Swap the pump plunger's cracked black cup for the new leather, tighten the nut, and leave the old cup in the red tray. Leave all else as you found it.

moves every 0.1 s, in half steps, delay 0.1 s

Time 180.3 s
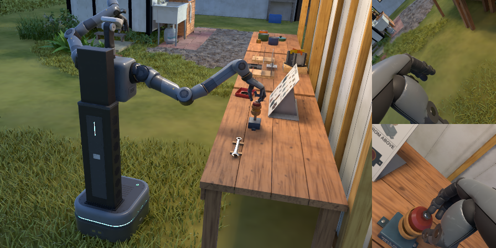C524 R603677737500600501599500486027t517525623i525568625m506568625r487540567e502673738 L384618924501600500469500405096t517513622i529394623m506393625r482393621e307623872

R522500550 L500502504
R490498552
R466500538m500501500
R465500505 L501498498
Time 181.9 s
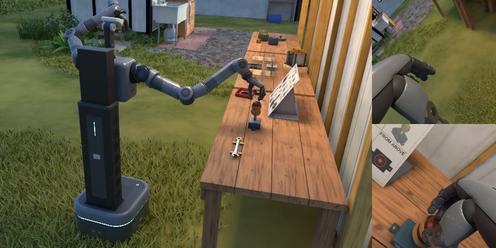C524 R602677746501600500599499486028t517525623i525568625m506571625r487540567e501676737 L385619924501600500469500405096t517513622i529394623m506393625r482393621e307623872

R494502443m500496499
R514506460m500495499 L499498497
R538506490m500498499
R540504526
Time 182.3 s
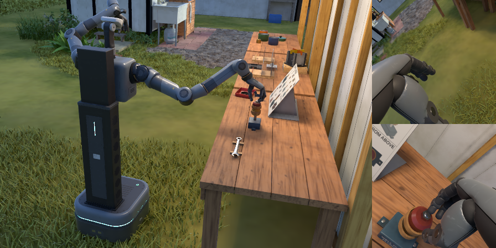C524 R602677737500600500599500486027t517525623i525568624m506569624r487540567e501674736 L384618924501600500469500405096t517513622i529394623m506393625r482393621e307623872

R522500550m500501500 L501502503
R489498549
R464498537
R465500505
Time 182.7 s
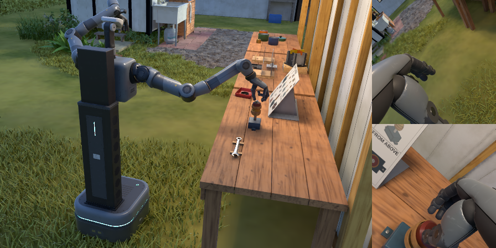C524 R606678745500600500599500486027t517524623i525568625m506568624r487540567e503672740 L385619924501600500469500405096t517513622i529394623m506393625r482393621e307623872

R479500469
R489500452
R494502443e491494481
R514504460m500496500 L499498497
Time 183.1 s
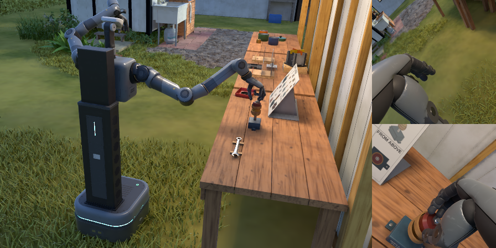C524 R601677742501600500599499486029t517525623i525568625m506572625r487540567e501676737 L384619924501600500469500405096t517513622i529394623m506393625r482393621e307623872

R539504488
R539504528
R522500550
R491498550
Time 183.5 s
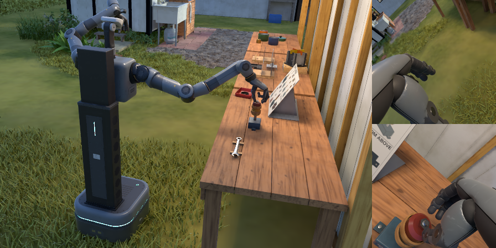C524 R607678739499600500599501486028t516524623i525568625m506568624r487540567e503671738 L385618924501600500469500405096t517513622i529394623m506393625r482393621e307623872

R464498537m500501500
R464500502
R479500469
R489498452
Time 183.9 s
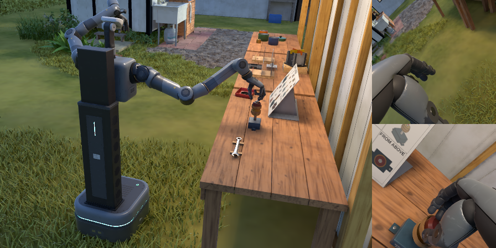C524 R602677746501600500599499486028t517525623i525568625m506571625r487540567e501676737 L385618924501600500469500405096t517513622i529394623m506393625r482393621e307623872

R493502445m500496499
R514506464m500495499
R541506489m500498500
R541504524
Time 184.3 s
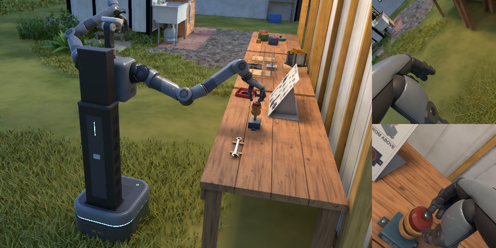C524 R603678737500600501599500486027t517525623i525569625m506568624r487540567e502672738 L384618924501600500469500405096t517513622i529394623m506393625r482393621e307623872

R522500550
R490496552e498508499
R464498537
R464500502
